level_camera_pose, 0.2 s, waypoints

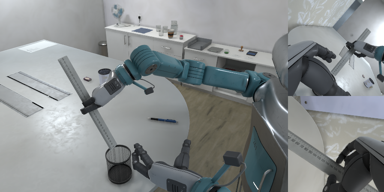R -174 379 579, -70 63 35, -45 0 -89, 18, tips 17 24 107, 17 69 108, 6 45 65. L 38 373 393, -4 12 99, 99 -10 5, 96, tips 15 12 123, 21 -106 124, 4 -106 125. Camera 642, -1 51 86, 100 1 0
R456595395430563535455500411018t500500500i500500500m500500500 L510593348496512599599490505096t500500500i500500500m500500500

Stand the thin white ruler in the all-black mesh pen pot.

R458600394430563535455500411003t499502499i501495499
